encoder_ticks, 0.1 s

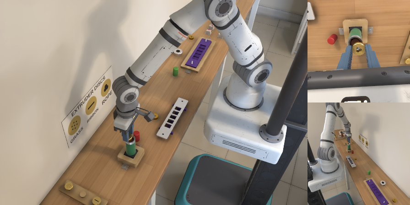R joints -48 29 107 0 43 48, 400 383 152, 0 1 -100, 0 100 1, 28. Torso joints 573. Base. Camera 47 1035 1102, 25 -64 -73, -92 -38 2
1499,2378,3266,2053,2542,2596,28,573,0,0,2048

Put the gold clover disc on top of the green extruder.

1503,2381,3288,2052,2520,2593,15,573,0,0,2048
